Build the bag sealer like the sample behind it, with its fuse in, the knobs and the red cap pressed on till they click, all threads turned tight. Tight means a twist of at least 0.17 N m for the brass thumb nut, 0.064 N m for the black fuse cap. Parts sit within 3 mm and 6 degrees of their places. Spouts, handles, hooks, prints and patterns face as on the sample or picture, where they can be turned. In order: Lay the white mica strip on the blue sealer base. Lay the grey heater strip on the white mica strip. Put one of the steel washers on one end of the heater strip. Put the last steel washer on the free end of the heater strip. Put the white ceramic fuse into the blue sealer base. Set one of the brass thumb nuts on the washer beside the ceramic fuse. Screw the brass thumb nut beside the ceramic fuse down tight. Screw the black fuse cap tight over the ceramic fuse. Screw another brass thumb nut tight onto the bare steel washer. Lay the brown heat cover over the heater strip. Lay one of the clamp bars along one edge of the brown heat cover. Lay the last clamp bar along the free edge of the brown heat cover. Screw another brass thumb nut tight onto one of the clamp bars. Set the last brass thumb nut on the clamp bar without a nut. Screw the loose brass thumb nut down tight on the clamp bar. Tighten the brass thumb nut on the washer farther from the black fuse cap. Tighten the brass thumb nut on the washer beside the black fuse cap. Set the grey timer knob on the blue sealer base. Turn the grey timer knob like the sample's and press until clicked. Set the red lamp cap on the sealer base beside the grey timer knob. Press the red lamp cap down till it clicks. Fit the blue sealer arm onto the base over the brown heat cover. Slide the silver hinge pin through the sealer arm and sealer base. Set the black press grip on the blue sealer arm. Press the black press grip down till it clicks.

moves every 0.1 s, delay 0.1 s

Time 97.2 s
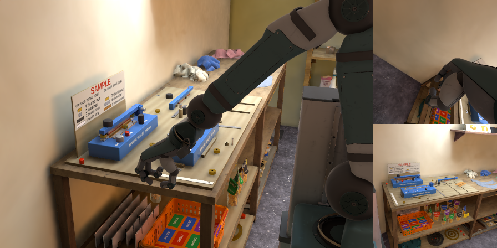C522 R483628463500600499411500545010t517529606i517565608m506543574e572518427

B529500502
B524500501
B519500501
B513500501
B508500500
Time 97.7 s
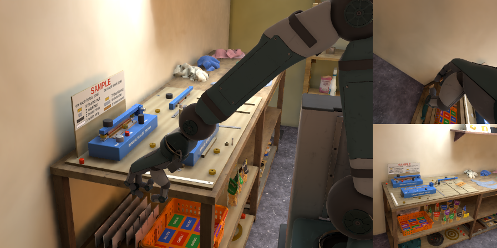C522 R479628450500600499410500544010t517529606i517565608m506543574e568518412

B503500499
B500500493
B499500484
B500500472
R500500500 B500500463
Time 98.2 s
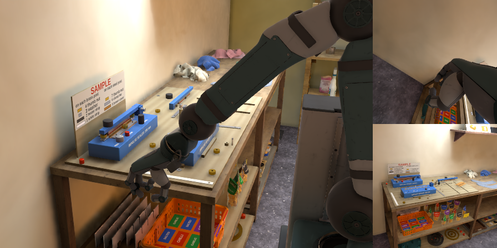C522 R480628452500600499412500547010t517529606i517565608m506543574e567518411

B500500454
B500500446
R500500501 B500500438
B500500433
B500500427
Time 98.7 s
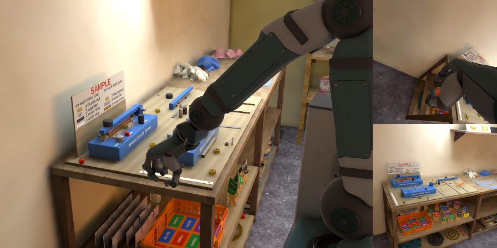C522 R488628471500600500422500563010t517529606i517565608m506543574e566518414

B500500423
B500500419
B500500417
B500500417
B500500417
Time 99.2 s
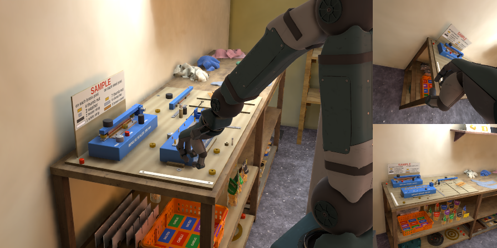C522 R507628496500600499444500583010t517529606i517565608m506543574e565518419

B500500420
B500500423
B500500428
B500500433
B500500440
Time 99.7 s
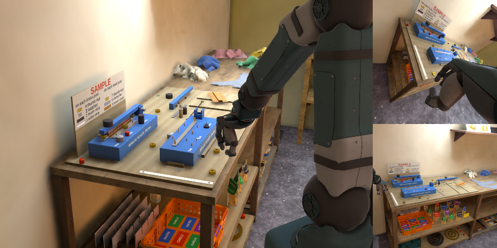C522 R531628514500600500469500595010t517529606i517565608m506543574e565518424

B500500448
B500500457
B500500465
R500500500 B500500475
B500500485
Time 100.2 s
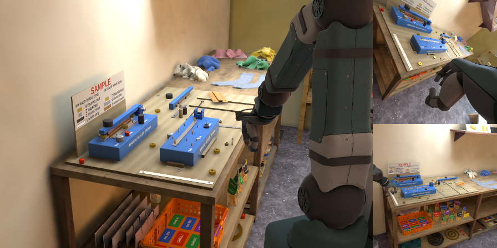C522 R548628521500600500485500599010t517529606i517565608m506543574e566518427

R499500499
hold
R500500500
hold
hold
hold
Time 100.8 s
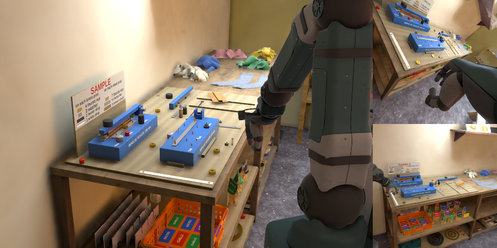C522 R549628522499600500487500599010t517529606i517565608m506543574e566518427

B506500500
B519500500
B532500500
B535500500
B525500500
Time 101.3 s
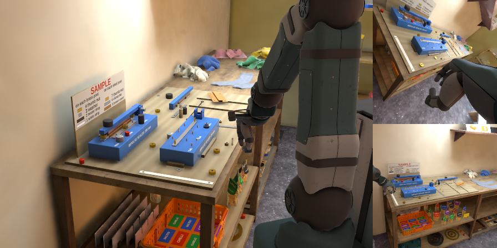C522 R540628519499600500487500599010t517529606i517565608m506543574e560518425

hold
hold
hold
hold
hold
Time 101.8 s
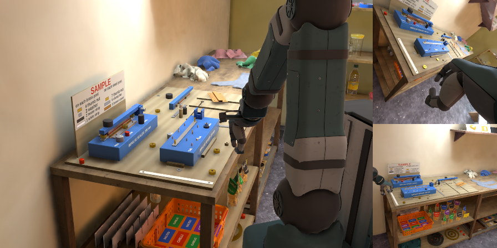C522 R537628518499600500487500599010t517529606i517565608m506543574e554518423

hold
R492508508501502503500
R482516517502505507500
R475524525502507510500
R472528528502508511500
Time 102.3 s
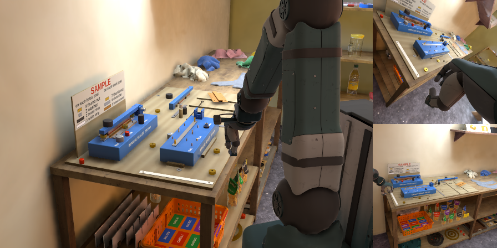C522 R532632522493600501492498600010t517529606i517565608m506543574e553519429

R470529530502509512500
R468529530502510513500
R469529530502510514500
R469530530503509514500
R469530530502509514500
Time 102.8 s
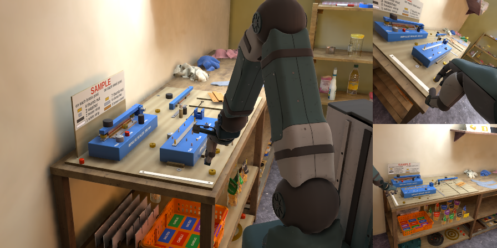C522 R515648538472596507510496599010t517529606i517565608m506543574e545528452

R468530530501509514500
R469529529501509514500
R471528528502509514500
R475524525501508512500
R481519519501506509500
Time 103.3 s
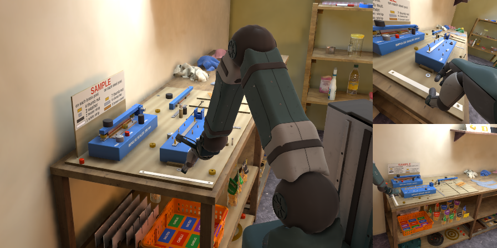C522 R499663554451586515526498597010t517529606i517565608m506543574e536544470

R489510510501503506500
hold
hold
R501500500500500500500
R501502500
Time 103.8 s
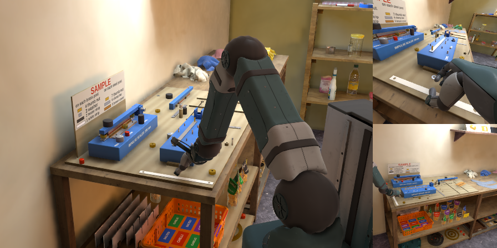C522 R495666558446582517530500595010t517529606i517565608m506543574e533551475

R500510499
R500519498
R500519499
R500513500
hold
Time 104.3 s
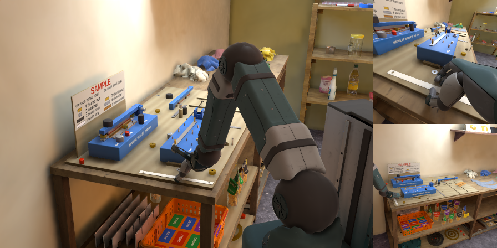C522 R495673557446583517530500595010t517529606i517565608m506543574e532555478

hold
R500501500
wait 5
Rt500505500i500495500
hold
hold
Ri501495500
Ri501495500
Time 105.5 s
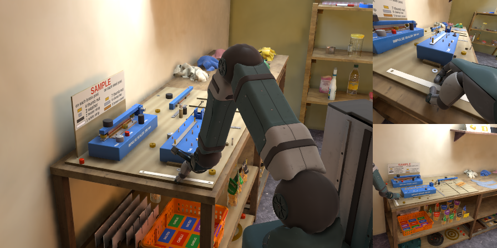C522 R495674557446582517530500595004t518533606i518561608m506543574e532556478

Rt500499500i500499500
Rt500500499i500498499
Rt500503498i500497497m500500497
hold
Rt500504498i501495498m500500497
Rm500500497
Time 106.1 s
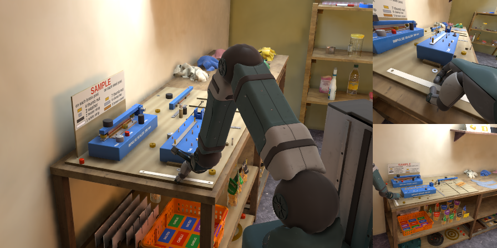C522 R495674557446582517530500595004t518533606i518560608m506543571e532556478

Rm500500497
Rm500500497
R501499500t500506497i501493497m500500497
R504497501500501500500t500508496i501491496m500500497
R508494503500502500500t500507497i501492496m500500497
R512490504500502500500t500504498i501495497
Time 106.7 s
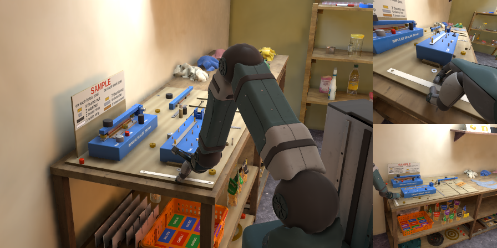C522 R495673557446583517530500595004t518533606i518559608m506544566e532555478

R520483506500504500500i501496498m500501498
R530474509500506500500
R538468511500507500500
R541466512500508500500
R538468512500507500500
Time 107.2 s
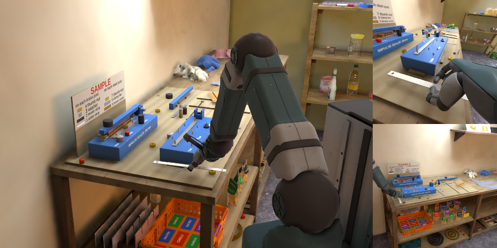C522 R508663561448582522538500592004t518533607i518559608m506544563e539548475

R532474510500506500500
R523483506500504500500
R511492503
hold
hold
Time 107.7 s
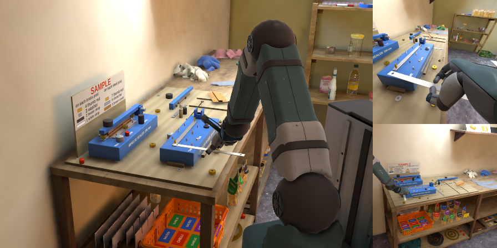C522 R522651566450582527547500588004t518533607i518559608m506545563e546541470

hold
hold
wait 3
B499500500
B491500500
B478500500
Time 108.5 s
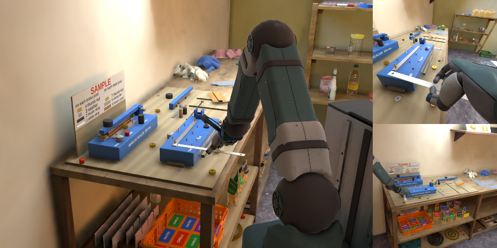C522 R522651566450582527547500588004t518533607i518559608m506545563e546541470

B470500500
B473500500
B487500501
B498500506
R498500499 B502500515
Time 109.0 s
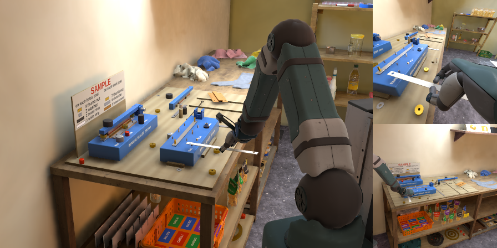C522 R533651569450582526547500588004t518533607i518559608m506545563e557541474

B501500526
R502500500 B500500536
R499500499 B500500546
B500500554
B500500562
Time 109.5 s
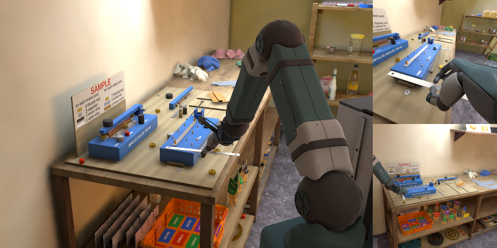C522 R513651562447582520535500594004t518533607i518559608m506545563e551541471

R500500500 B500500567
B500500573
B500500577
B500500580
R500499500 B500500582
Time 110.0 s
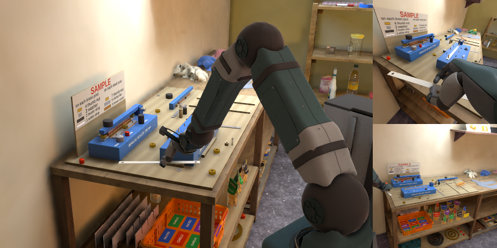C522 R478651540443582506510500600004t518533607i518559608m506545563e539541462

R499499499 B500500583
B500500581
B500500578
B500500575
R500500500 B500500570
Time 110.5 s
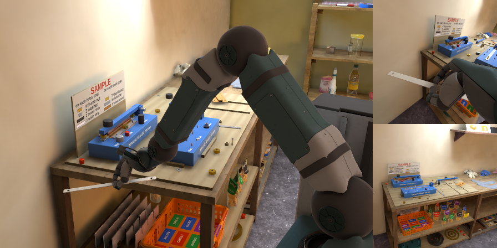C522 R447651504444582489480500598004t518533607i518559608m506545563e528541447

B500500564
R500500500 B500500555
B500500547
R500500501 B500500538
B500500529
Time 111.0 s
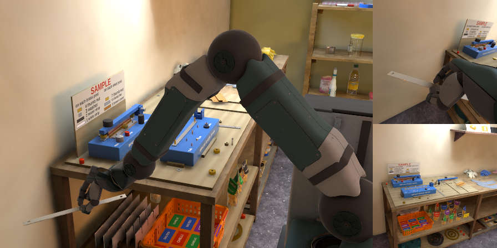C522 R432651475448582477460500592004t518533607i518559608m506545563e523541435

B500500518
R501500500 B500500508
R501500501
hold
hold
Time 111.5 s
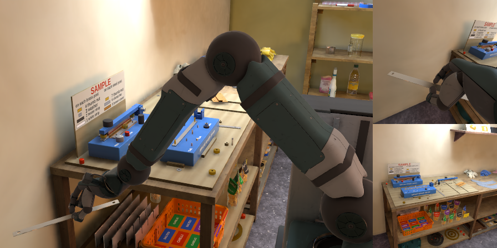C522 R430651468449582475456500590004t518533607i518559608m506545563e522541432

hold
R500490500
R500480500
R501475500
R501478500
R500486500
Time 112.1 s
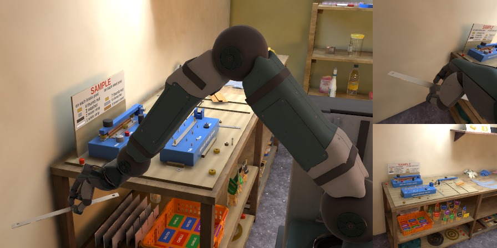C522 R430645468449582475456500590004t518533607i518559608m506545563e525538430

hold
hold
hold
hold
hold
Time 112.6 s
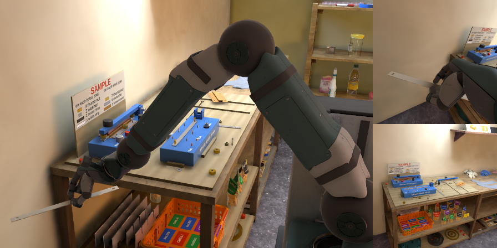C522 R430641468449582475456500590004t518533607i518559608m506545563e527536429

R499500499
hold
hold
hold
B499500501
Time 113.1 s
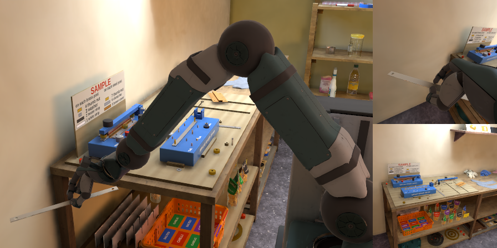C522 R430641468449582475456500590004t518533607i518559608m506545563e527536429

B497500500
B493500500
B488500500
B484500500
B480500500
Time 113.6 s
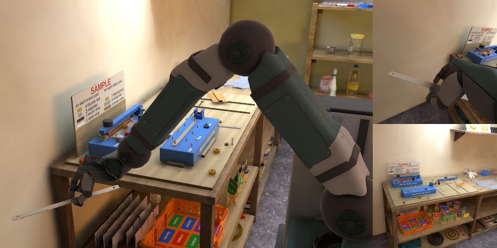C522 R431641471449582475456500590004t518533607i518559608m506545563e528536432

B476500500
B472500500
B469500499
Rt501503498m500500501 B465500499
B461500500
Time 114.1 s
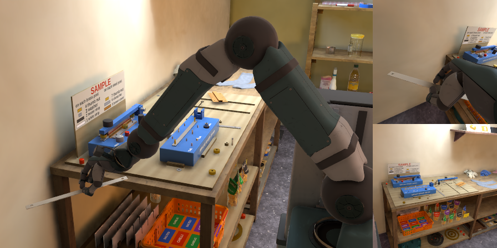C522 R435641483449582475456500590004t518533607i518559608m506545563e532536444

B458500500
B455500500
B451500499
B448500499
B445500499
